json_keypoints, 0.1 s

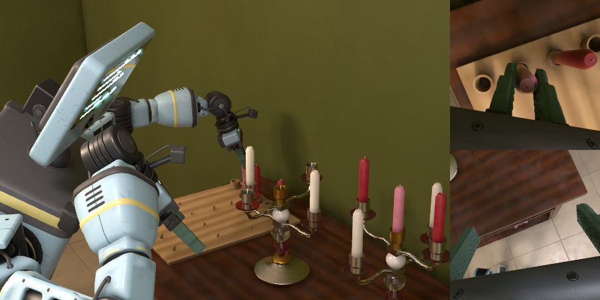R 401 -179 354, 54 20 -82, 34 -94 0, 110. L 523 688 118, 37 0 -93, -3 -100 -1, 20. Base. Camera 493 -1256 928, -2 93 -37, 100 0 -4
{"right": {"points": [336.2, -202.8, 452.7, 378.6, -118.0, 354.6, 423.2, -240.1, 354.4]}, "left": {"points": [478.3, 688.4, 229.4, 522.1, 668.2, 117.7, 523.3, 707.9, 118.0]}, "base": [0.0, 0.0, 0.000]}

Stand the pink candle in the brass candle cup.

{"right": {"points": [336.1, -203.0, 452.7, 378.5, -118.1, 354.6, 423.1, -240.3, 354.4]}, "left": {"points": [478.6, 687.4, 269.4, 522.5, 671.2, 157.7, 523.4, 702.9, 158.0]}, "base": [-0.1, -0.1, 0.000]}
